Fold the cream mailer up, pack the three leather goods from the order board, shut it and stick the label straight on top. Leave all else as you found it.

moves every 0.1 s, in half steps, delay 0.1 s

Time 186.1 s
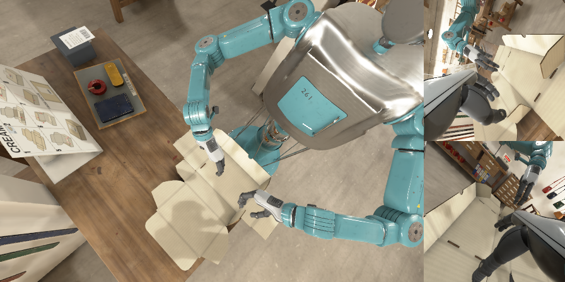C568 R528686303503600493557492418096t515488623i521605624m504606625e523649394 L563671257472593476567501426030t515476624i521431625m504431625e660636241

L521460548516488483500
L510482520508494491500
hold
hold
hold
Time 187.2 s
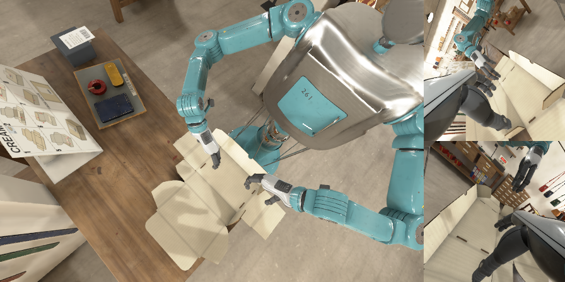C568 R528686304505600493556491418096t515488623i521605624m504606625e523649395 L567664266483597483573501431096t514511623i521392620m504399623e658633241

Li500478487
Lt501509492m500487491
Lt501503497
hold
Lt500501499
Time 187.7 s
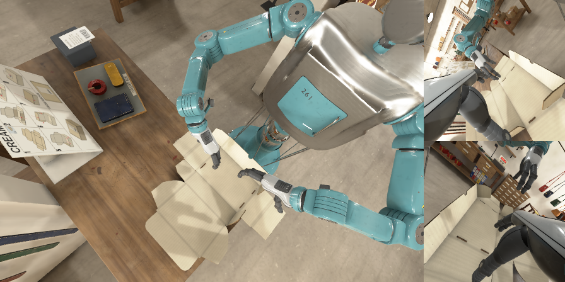C568 R528686304505600493556491418096t515488623i521605624m504606625e523649395 L567664266483597483573501431096t515536607i521371607m504371608e658633241

Rt500504501i500497501m500498500 Lt500499501i500501501m500500501
R491506518497508499500t500510502i500488502m500492501 L488508510t500493506i500506506m500506506
R479514542492518496500t500515501i500484501m500487500 L474520525t500488510i500512510m500512510
R476520558487524493500t500512501i500487500m500488500 L464526534t500489509i500512510m500512510
R482520562486528494500i500489500m500488500 L463528535t500491506i500513509m500512509
R496516560487528493500i500488500m500488500 L467534529i500513508m500512508
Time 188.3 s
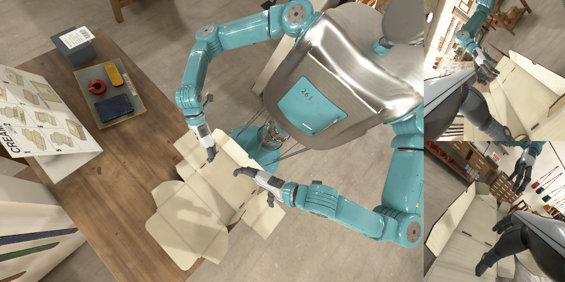C568 R524689311506599487547486413076t515501626i521590625m504594625e524650406 L562667270483597483573501431096t515526615i521380616m504380617e653635242

R511512557487526493500t500501498i500493500m500488500e517482595 L470540524t500496502i500507504m500511506
R521510554486526496500t500507499i500495500m500490500 L474546517t500496502i500507504m500506503
R525508553486526496500t500510500i500497500m500495500 L481554508t500495503m500503502
R528512542489528497500t500510500m500497500 L488560502t500493503m500501500
R532520530491530497500t500506500i500493500m500497500 L489562499t500490502i500509503m500506501
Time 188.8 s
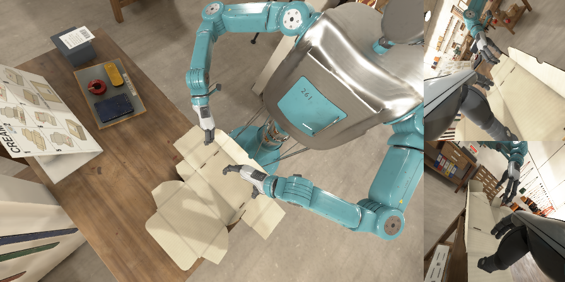C568 R528692327505596473520472406052t515511625i521579625m504579625e531644434 L555680275483597483573501431096t515518621i521394624m504393625e647642248

R536524514491530499500t500499500i500499500m500499500 L489564497t500498501i500501500m500501500
R536526501493530498500t499500500 L489562497t500496501i500502500m500502500
R534522487496526499500t500502500 L491556497t500501501i500496499m500498500
R527514479498516501500 L495550497
R523506474498508501500t500502500 L497540499m500498500
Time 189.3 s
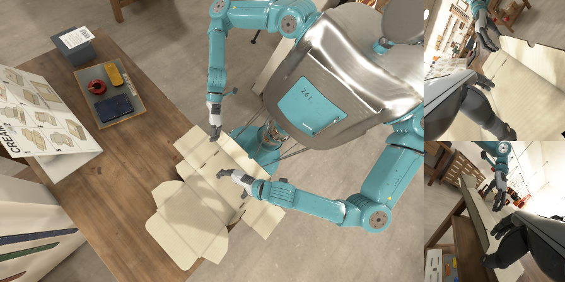C568 R537698328499594466496466406047t515515625i521577625m504577625e540654438 L552696275483597483573501431096t515511623i521395624m504395625e646649252

R521502473 L498532501
R515500481 L498528501
R506500492 L500526500
L500518500
L502516499
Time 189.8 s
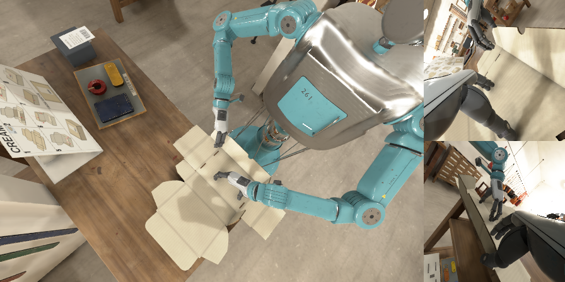C568 R540698323498594466494465406046t515516625i521577625m504577625e543659435 L551703275482597483572502431096t515513623i521395624m504394625e646651253

Li500499500
Lm501499500
hold
Li501499500
hold
R496502499 Lt501498501m501498500
Lt502498501
R497500499 Lm501498500
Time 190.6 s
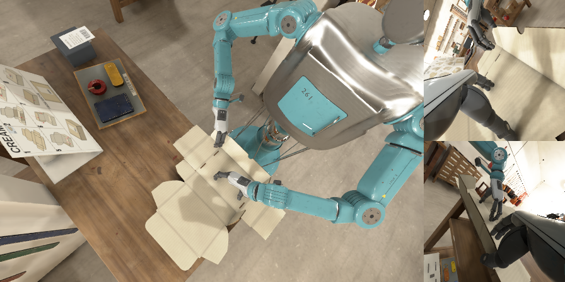C568 R540698323498594466494465406046t515516625i521577625m504577625e543659435 L551703275481597483573502431096t515513623i521395624m504394625e646651253

hold
Li501498499
R495498497 Lm501498500
R490490495 Lt502497501
R482484489500502500500
R477480480500508500500 Lm501498500
R475478472500514500500 Li501497499
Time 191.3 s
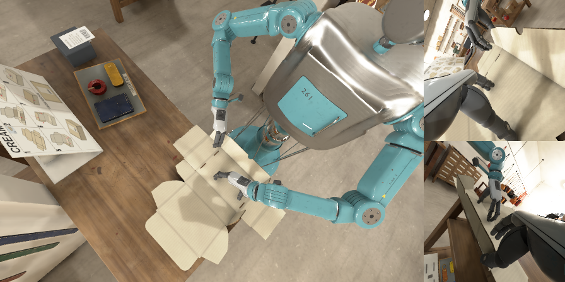C568 R538696322497594466493465406046t515516625i521577625m504577625e541659432 L551703275481597483573502431096t515513623i521396625m504394625e646651253

R476478463500518500500
R481478458500518500500 Li501496499
R490480455500518500500 Lt502496501
R500482454500518500500t499502499
R511486455500520500500
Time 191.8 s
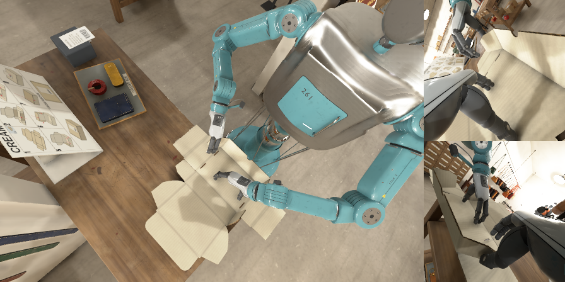C568 R533691313493594466480465408047t515515625i521577625m504577625e544666423 L551703275482597483573502431096t515513623i521394624m504393625e646651253

R519490459500520500500t500503499
R527492465501518502500 Li500499500
R535496470501518502500t501503500 Lt502495502
R539500477500518500500
R541506485500518500500 Li500501500
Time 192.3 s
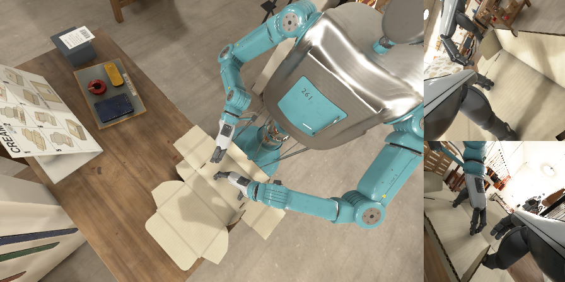C568 R539688303487594468465465413046t514516624i521577625m504577625e552677408 L551703275482597483573501431096t515513623i521393624m504393625e646651253

R539512492500516500500t502501500
R537516497500516500500 Lm500499500
R532518501500514500500
R528520504500512500500t501499501 Lm500499500
R523520506500512500500 Lt503495501
